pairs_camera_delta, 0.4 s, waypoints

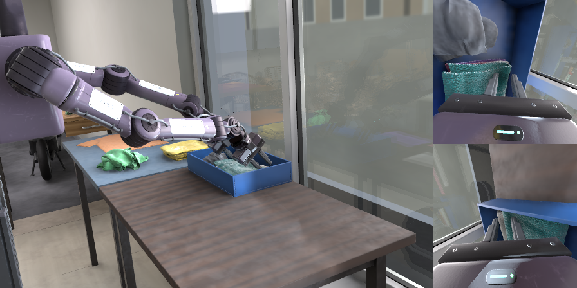R 173 76 1549, 64 61 47, -62 77 -16, 28. L 84 41 1721, 64 62 46, 62 -77 15, 28. Base. Camera 544, -8 -97 -25

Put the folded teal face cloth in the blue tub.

R: position x=+2 y=-24 z=-4 rotation rx=+0.2 ry=+0.1 rz=-0.7 grip=+3 | L: position x=+2 y=-25 z=-4 rotation rx=+0.3 ry=+0.1 rz=-0.5 grip=+3 | base forward=+0 left=+0 turn_left=+0.0
